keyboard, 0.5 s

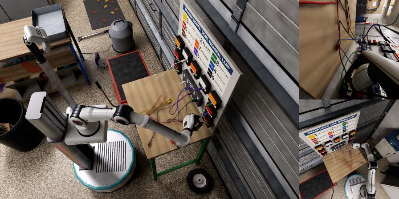R 285 1467 702, 78 56 28, -33 0 94, 0, tips 21 52 176, 23 81 178, 10 64 89, -14 62 79, -31 59 72. Base. Camera 1564, -5 85 53, 100 5 0

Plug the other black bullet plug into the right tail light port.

> d10 f1 w3 k1 j1
